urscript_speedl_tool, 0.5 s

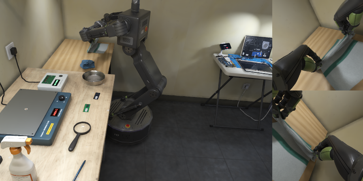R -342 774 2139, -3 99 14, -99 -1 -11, 0, tips 18 43 125, 23 54 127, 5 44 124, -12 47 122, -27 49 109. L -354 774 1959, 5 99 12, 92 0 -38, 0, tips 15 -36 125, 21 -50 125, 7 -49 126, -13 -47 122, -27 -49 109. Base. Camera 876, 5 56 83, 100 -10 0

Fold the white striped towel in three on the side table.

speedl(in_tool([0.036, -0.145, 0.102, 0.00, 0.00, 0.00]), a=5) # right
rq_move(255) # right
set_thumb([-0.002, -0.005, 0.006]) # right
set_index([0.001, 0.002, 0.002]) # right
set_middle([0.000, 0.003, 0.001]) # right
set_ring([0.000, 0.000, 0.000]) # right
set_little([0.000, 0.000, 0.000]) # right
speedl(in_tool([0.030, 0.122, 0.112, 0.00, 0.00, 0.00]), a=5) # left
rq_move(255) # left
set_thumb([-0.006, 0.033, 0.025]) # left
set_index([0.003, -0.019, 0.011]) # left
set_middle([-0.001, -0.008, 0.004]) # left
set_ring([0.000, 0.000, 0.000]) # left
set_little([0.000, 0.000, 0.000]) # left
set_base([0.000, 0.000, 0.000])
